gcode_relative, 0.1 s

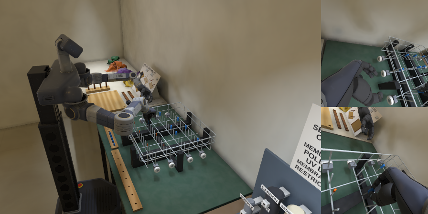R 497 -27 152, 4 4 -100, 65 76 5, 0, tips 15 35 124, 16 57 125, 6 45 63, -10 43 56, -22 42 51. L 537 251 172, -16 -87 -47, -90 -6 43, 46, tips 14 -16 124, 23 -77 125, 6 -78 125, -10 -40 66, -22 -39 59. Base. Camera 264 -1349 986, 21 85 -48, 97 -23 0

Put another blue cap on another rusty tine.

T1 G91 G1 X0.0 Y0.0 Z0.0 A0.0 B0.0 C0.0 S0.0
T2 G91 G1 X0.0 Y0.0 Z0.0 A0.0 B0.0 C0.0 S46.1
